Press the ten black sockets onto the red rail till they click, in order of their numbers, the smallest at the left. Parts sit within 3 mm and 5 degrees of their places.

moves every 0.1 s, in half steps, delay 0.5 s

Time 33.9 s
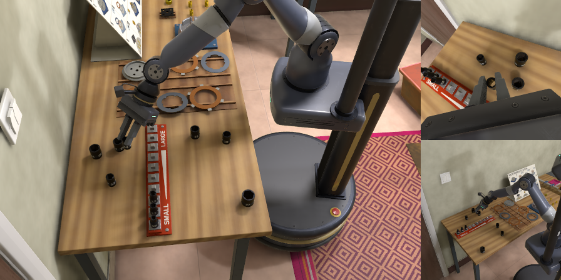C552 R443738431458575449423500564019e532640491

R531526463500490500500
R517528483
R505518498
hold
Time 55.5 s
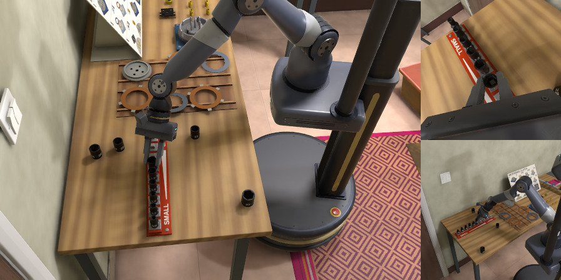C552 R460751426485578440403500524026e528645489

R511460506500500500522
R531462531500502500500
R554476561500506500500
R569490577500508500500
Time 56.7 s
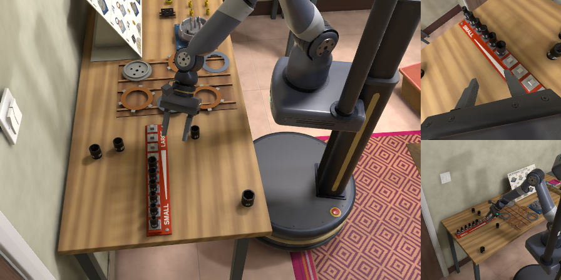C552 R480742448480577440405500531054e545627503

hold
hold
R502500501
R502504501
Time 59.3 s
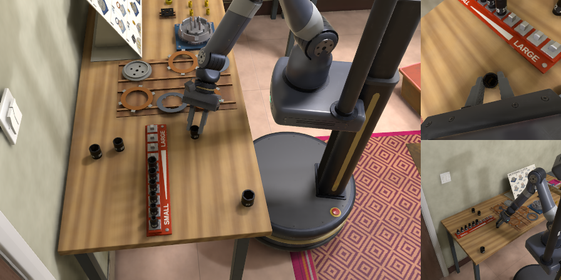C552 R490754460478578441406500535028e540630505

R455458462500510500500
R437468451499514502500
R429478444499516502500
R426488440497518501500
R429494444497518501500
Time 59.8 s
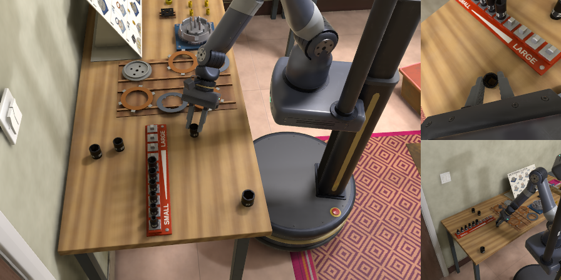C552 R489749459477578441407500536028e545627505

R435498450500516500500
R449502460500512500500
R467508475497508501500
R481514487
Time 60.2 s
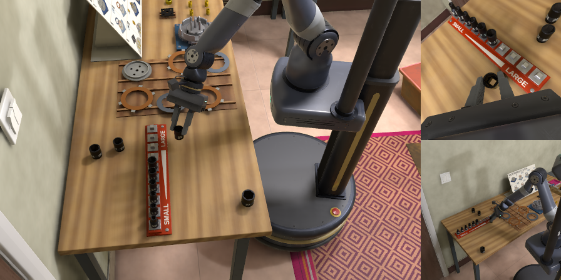C552 R474743447471578444411500546028e543630500

R493510495500502500500
hold
R504500501
hold
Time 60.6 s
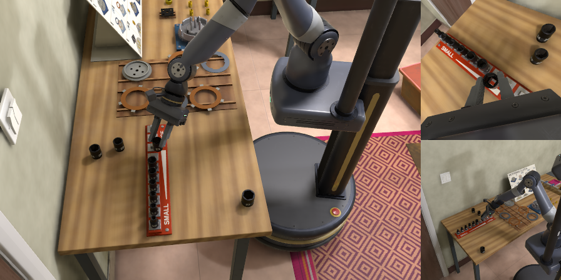C552 R461743437466578448416500555028e537636494

R504502501
R504506501
R501510503
R501516503
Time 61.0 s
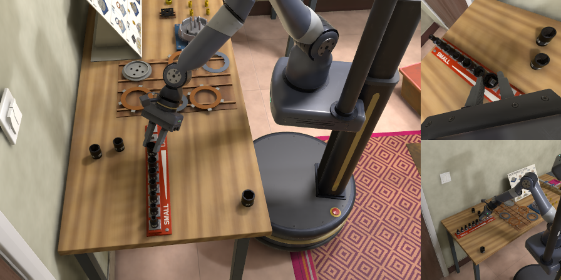C552 R459745436465578448417500556028e536637493

R503522503
R506526502501500498500
R507532503503498497500
R510536502504498495500
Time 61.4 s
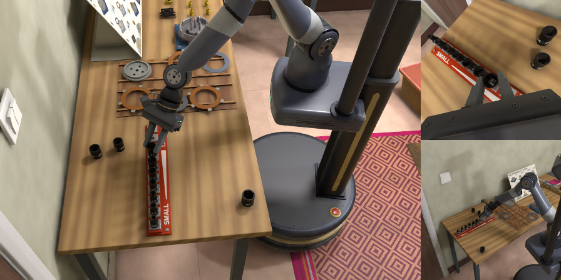C552 R459746436465578448417500556028e535637493

R510542502
R512534502504500495500
hold
R512534502
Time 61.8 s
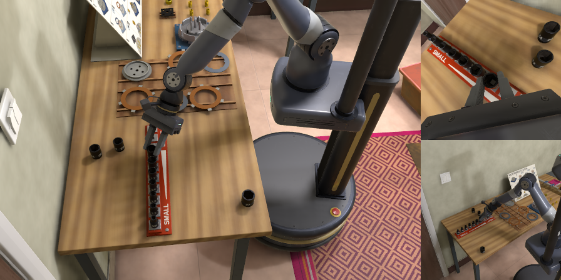C552 R459749436465578448417500556028e534639492

hold
R510532502
R507516503503500497500
R504502501500500500500
R504498501
hold
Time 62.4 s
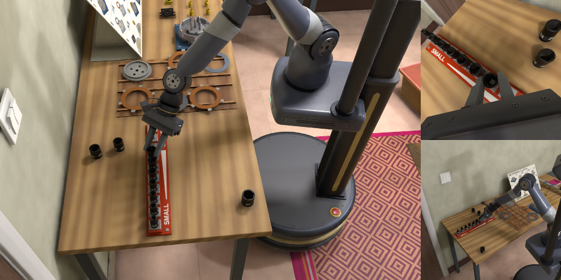C552 R459750436465578448417500556028e533640492

hold
R504498501500500500510
R504498501500500500506
hold
hold
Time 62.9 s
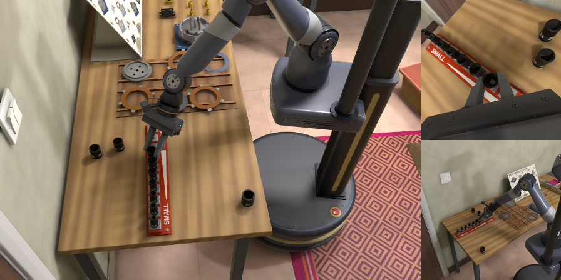C552 R459750436465578448417500556028e533640492

R503490503
R503470503499500502500
R486460510499506502520
R456464522497516501500
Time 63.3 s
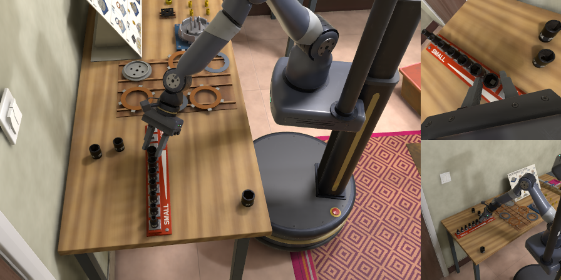C552 R459750436465578448417500556034e533639492

R428480533497526501500
R412496540497530501500
R415506539497530503500
R427514535499526504500
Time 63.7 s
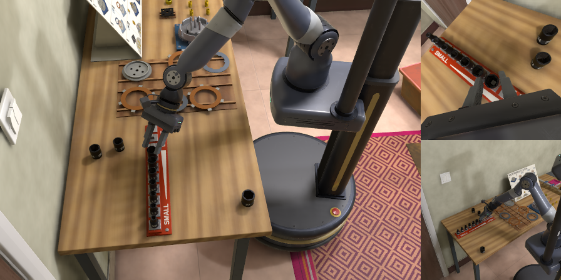C552 R457744436464578449418500557039e536637493

R450520524499520502500
R470526517499512502500
R488520508499506502500
R499508504
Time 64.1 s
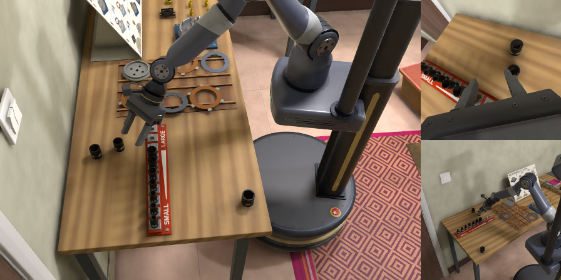C552 R439743444453576456432500573054e530641495

R504502501
hold
hold
R502518501
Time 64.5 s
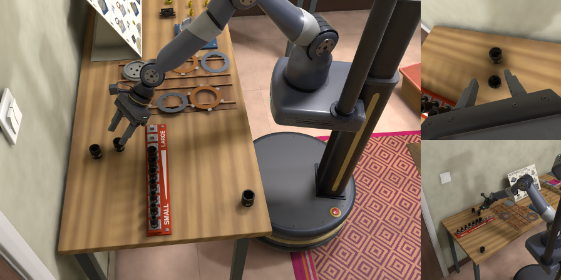C552 R431747448448576461440500580054e525646495

R501536503500498500500
R503538503
R503526503500500500460
R504516501500500500460
R504508501500500500460
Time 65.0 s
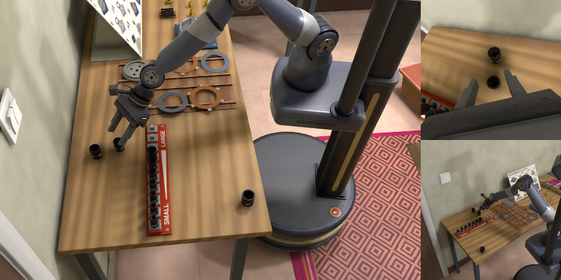C552 R431748448448576461440500580054e525647494

R504502501500500500460
hold
hold
hold
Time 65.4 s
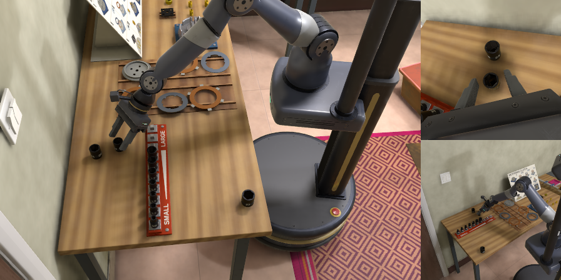C552 R431755448448576461439500579045e522650494

hold
R503498503
hold
hold
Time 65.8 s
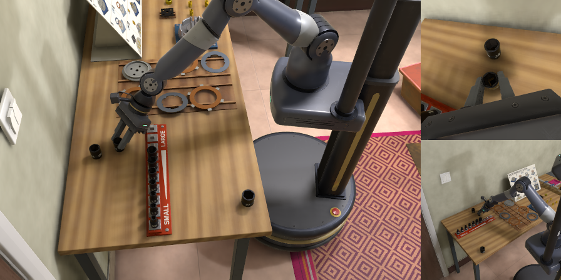C552 R431755448449576461439500579029e522650493

hold
R506478502
R508456501500496500500
R519444501500486500500
R532444501500478500500
R539454498500472500500
R544466495500466500500
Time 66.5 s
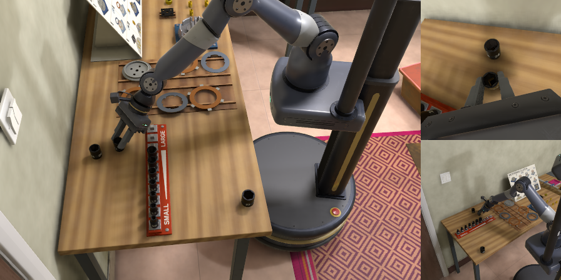C552 R431755448449576461439500579029e523649494

R544478497498464499500
R546484498498466499500
R548490499500466500500
R546494498500466500500
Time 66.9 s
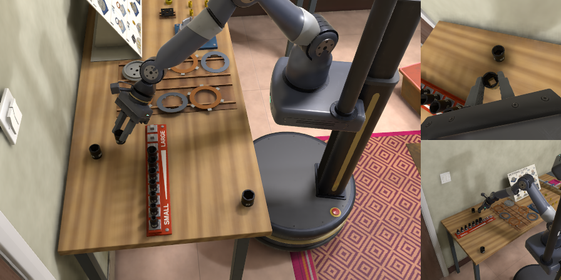C552 R435743447454576455430500571029e528642497

R546498498500466500500
R546498498500466500500
R539500500500470500500
R534504500500476500500
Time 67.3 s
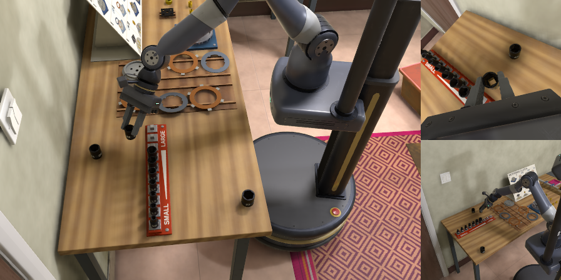C552 R445738446467576444414500551029e531638501

R525510501500484500500
R515514501500490500500
R508512501500494500500
hold
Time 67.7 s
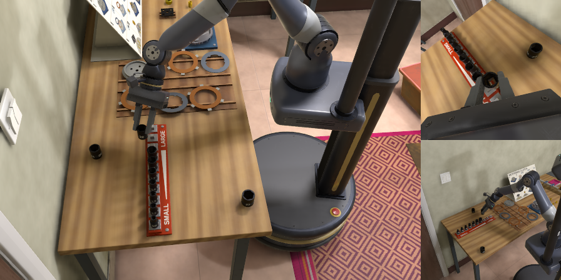C552 R454737445483576437404500527029e531638502

hold
hold
R502512501
R502524501
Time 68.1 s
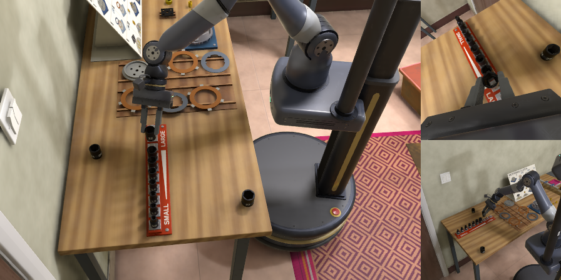C552 R458739445490576436401500516029e530639502

R502530501
R502530501
R504528501
R504524501
R504526501501500498500
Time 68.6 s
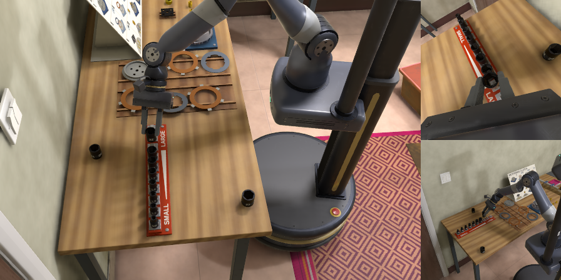C552 R458742445490576436401500515029e529640501

R506530502503500497500
R508530501
R508536501505500498500
R510530502
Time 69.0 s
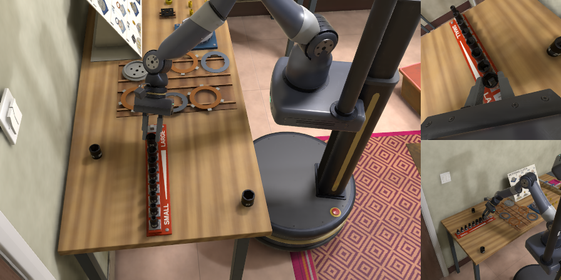C552 R458748445490576436401500515029e526643501

hold
hold
R506514502503500499500
R503500503500500500500
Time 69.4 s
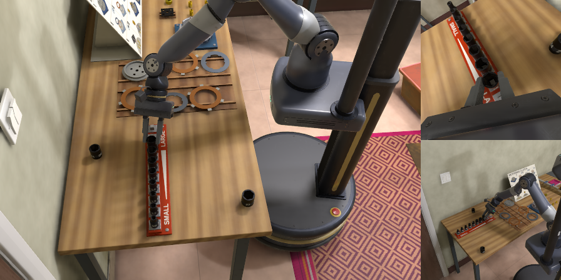C552 R458751445490576436401500516029e525644500

R503496503
hold
hold
R503496503499500502510
R503496503499500502506
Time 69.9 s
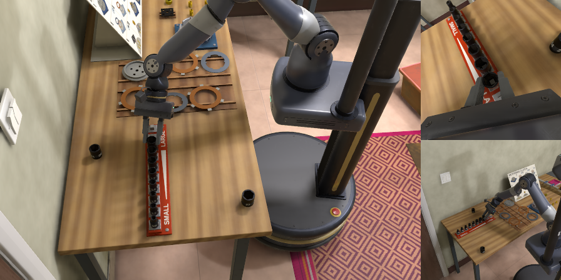C552 R458751445490576436401501516029e525644500

hold
hold
R502490501
R503468499
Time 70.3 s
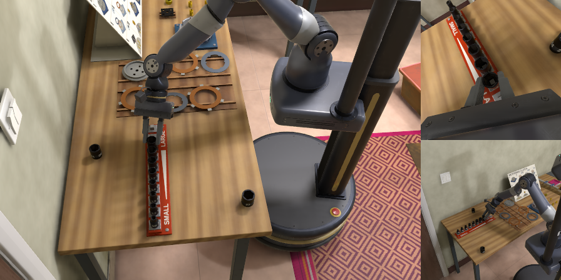C552 R458751445490576436401500516029e525644500

R490458498500506500522
R465468496500520500500
R445480494500530500500
R436492493500534500500
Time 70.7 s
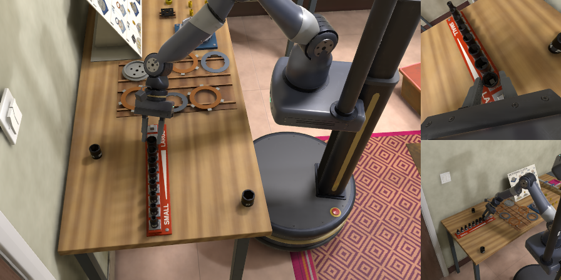C552 R458749445490576436401500516035e526643501

R434498493497536501500
R436500493497536501500
R436500495499536502500
R433498496499536502500
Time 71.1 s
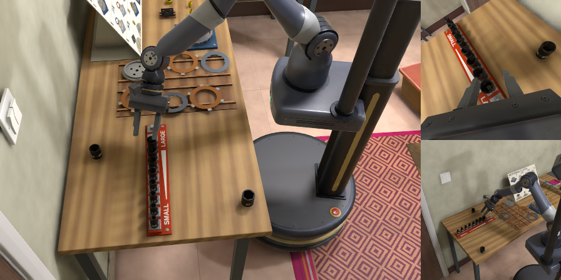C552 R450742444481576438404500529057e528641500

R436502495499536502500
R436504495499536502500
R442506495500534500500
R451512499500528500500
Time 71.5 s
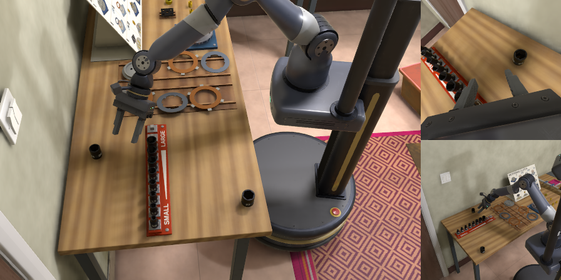C552 R435742443465576445416500554057e524646497

R464518499497522501500
R478522500497516501500
R489518500
R497510501
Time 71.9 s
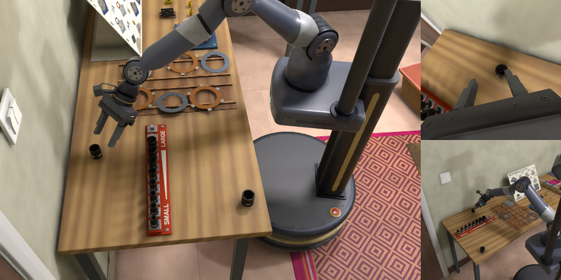C552 R421743441452576456433500574057e520652493

hold
hold
hold
R503518503500502500500
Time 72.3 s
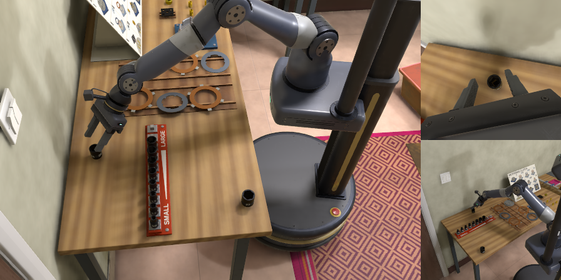C552 R414747441447575462442500581057e517658491

R503536503500504500500
R504538501
R504526501500500500460
R505516504500500500460
R503506503500500500460
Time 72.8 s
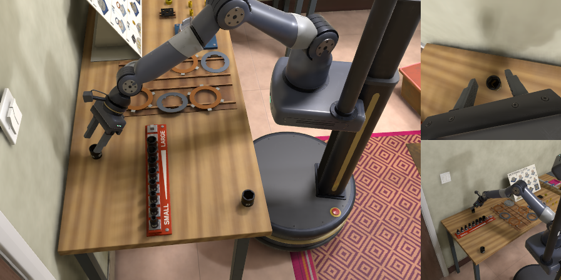C552 R414749441446575462442500582057e517659491

R504500501500500500460
R504500501500500500464
hold
hold
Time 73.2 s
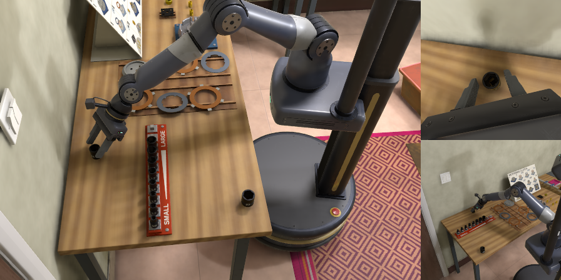C552 R414755441446576463443500582045e515662490

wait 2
R506478502
R511456504500496500500
R530440511499488502500
R551438517499480502500
R567452521500474500500
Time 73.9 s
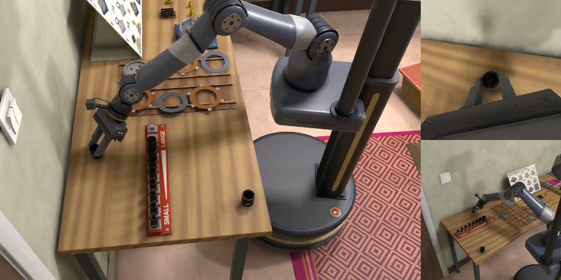C552 R414755441446576463443500582032e515662490

R574468524500470500500
R582478526500466500500
R586486528501464498500
R588492528501462498500
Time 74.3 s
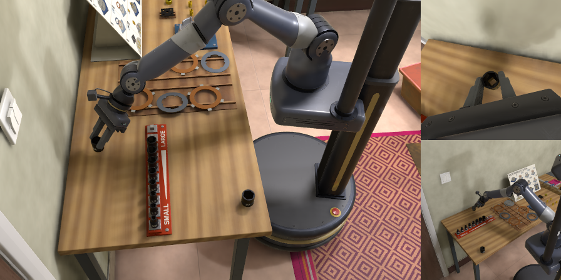C552 R420744443449575458436500577032e521652493

R588496528500464500500
R578500525500468500500
R568504523500472500500
R549512518500480500500
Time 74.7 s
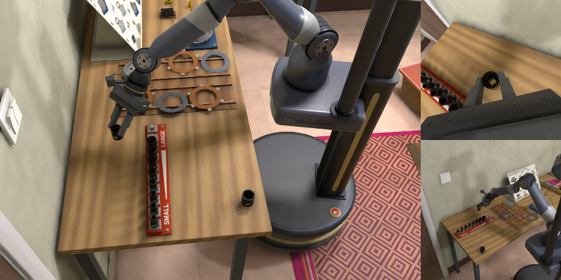C552 R437738448461575447420500560032e528641500

R530516511500488500500
R516514504
R506506502500498500500
hold
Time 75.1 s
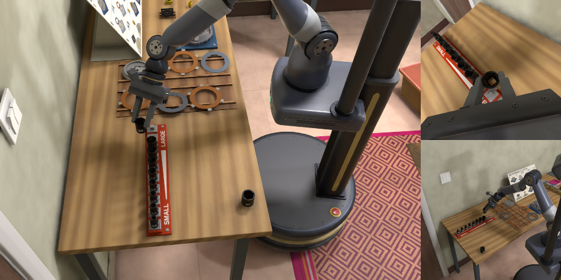C552 R453737453475575439408500538032e534635505

hold
R504510501
R504522501
R503528503
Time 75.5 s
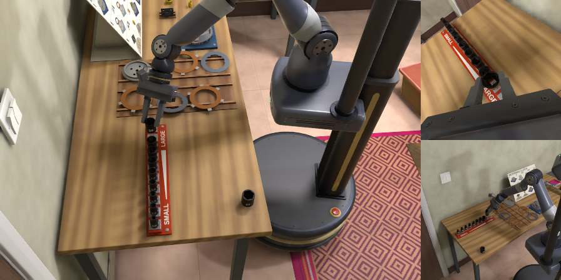C552 R457740455478575438406500533032e533635506

R501530503500500500500
R504528501
R504524501
R504524501503500499500
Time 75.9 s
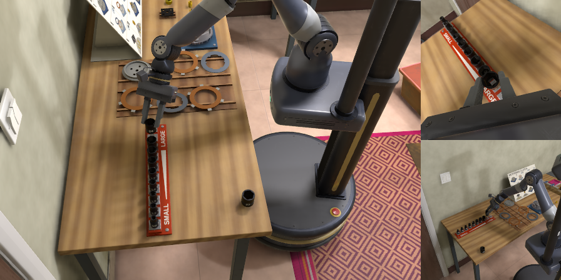C552 R457742455478575438406500533032e532636506

R506528502
R508530501503500497500
R508536501504500495500
R508530501
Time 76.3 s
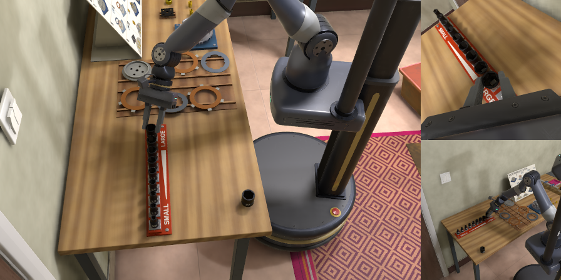C552 R457748455478575438406500533032e529639505

hold
hold
R506514502503500499500
R504500501500500500500
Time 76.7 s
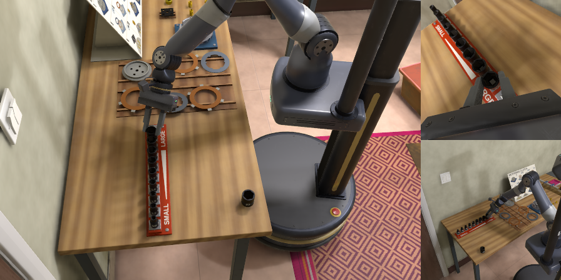C552 R457750455478575438406501533032e527640505

R503496503
hold
hold
R504500501
hold
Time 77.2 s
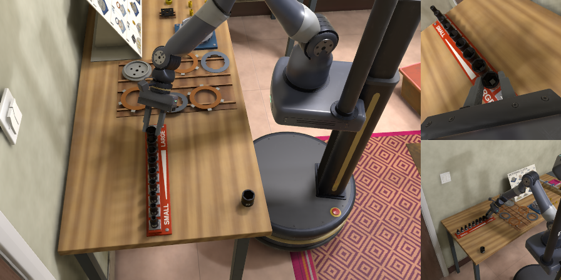C552 R457750455479575438406501533032e528640505

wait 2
R503500503500500500510
R503500503500500500506
hold
R504500501
R504492501
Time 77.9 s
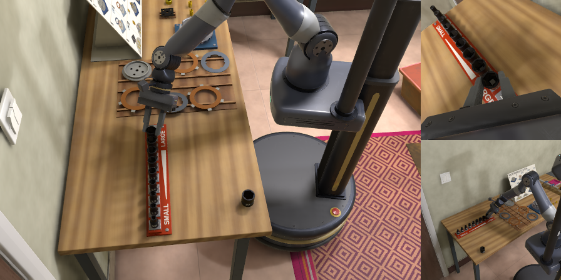C552 R457750455479575438406501533032e528640505

R504472500
R514458492501500503500
R540462474501498503500
R563476457500498500523
